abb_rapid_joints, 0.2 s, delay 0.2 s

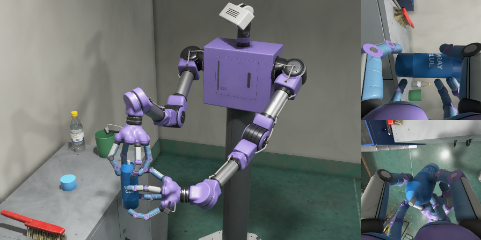R joints 58 -7 69 45 -131 -90, 811 -171 217, 39 6 -92, -73 62 -27, 62, tips 0 -41 178, 41 0 178, 0 41 178, -41 0 178. L joints 49 -13 33 -114 70 -74, 811 -155 126, 34 -94 0, 64 23 73, 125, tips 0 73 178, 72 0 179, -1 -71 179, -71 -1 178. Camera 1932 601 1089, -81 -40 -44, -44 90 -2
T_ROB_R: MoveAbsJ [57.8,-7.5,69.3,44.6,-130.8,-90.2], vmax, fine, tool0;
T_ROB_R: g_MoveTo 61.7;
T_ROB_R: Set_thumb [0.0,-40.6,177.9];
T_ROB_R: Set_index [40.8,-0.4,178.2];
T_ROB_R: Set_middle [-0.2,40.7,178.3];
T_ROB_R: Set_ring [-41.0,0.2,177.8];
T_ROB_L: MoveAbsJ [49.3,-12.9,33.2,-113.6,70.0,-74.0], vmax, fine, tool0;
T_ROB_L: g_MoveTo 124.6;
T_ROB_L: Set_thumb [0.0,72.7,178.3];
T_ROB_L: Set_index [72.2,-0.2,178.7];
T_ROB_L: Set_middle [-0.6,-71.4,178.7];
T_ROB_L: Set_ring [-71.4,-0.8,178.4];

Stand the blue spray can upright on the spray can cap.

T_ROB_R: MoveAbsJ [59.3,0.5,67.3,49.8,-130.1,-91.3], vmax, fine, tool0;
T_ROB_R: g_MoveTo 47.1;
T_ROB_R: Set_thumb [0.0,-26.0,172.0];
T_ROB_R: Set_index [19.0,0.4,169.4];
T_ROB_R: Set_middle [0.5,19.5,169.2];
T_ROB_R: Set_ring [-21.3,-0.2,169.9];
T_ROB_L: MoveAbsJ [49.2,-12.9,33.4,-113.7,70.0,-73.9], vmax, fine, tool0;
T_ROB_L: g_MoveTo 129.9;
T_ROB_L: Set_thumb [0.0,74.9,178.1];
T_ROB_L: Set_index [74.8,-0.2,178.5];
T_ROB_L: Set_middle [-0.4,-74.5,178.5];
T_ROB_L: Set_ring [-74.3,-0.8,178.1];
